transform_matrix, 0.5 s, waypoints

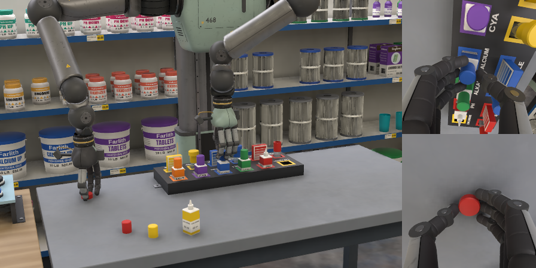R 270 -519 18, 1 0 -100, -92 39 -1, 30, tips 0 -24 145, 23 18 146, 0 24 147, -23 19 147. L 304 -95 99, 1 0 -100, -100 -7 -1, 21, tips 0 18 145, 23 -10 144, 0 -21 148, -23 -10 144. Base. Camera 1908 -711 608, -92 31 -25, 33 94 -3
right matrix: -0.392 -0.920 0.007 0.270 -0.920 0.392 -0.004 -0.519 0.001 -0.008 -1.000 0.018; gripper: 0.030; thumb: 0.000 -0.024 0.145; index: 0.023 0.018 0.146; middle: 0.000 0.024 0.147; ring: -0.023 0.019 0.147
left matrix: 0.072 -0.997 0.006 0.304 -0.997 -0.072 -0.003 -0.095 0.004 -0.005 -1.000 0.099; gripper: 0.021; thumb: 0.000 0.018 0.145; index: 0.023 -0.010 0.144; middle: 0.000 -0.021 0.148; ring: -0.023 -0.010 0.144
base: 0.000 0.000 0.000

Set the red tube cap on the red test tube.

right matrix: -0.392 -0.920 0.010 0.271 -0.920 0.392 -0.005 -0.519 0.000 -0.012 -1.000 0.017; gripper: 0.014; thumb: 0.000 -0.017 0.143; index: 0.023 0.017 0.146; middle: 0.000 0.017 0.145; ring: -0.023 0.016 0.146
left matrix: 0.075 -0.997 0.005 0.304 -0.997 -0.075 -0.003 -0.095 0.004 -0.005 -1.000 0.099; gripper: 0.038; thumb: 0.000 0.028 0.145; index: 0.023 -0.024 0.146; middle: 0.000 -0.027 0.147; ring: -0.023 -0.024 0.146
base: 0.000 0.000 0.001
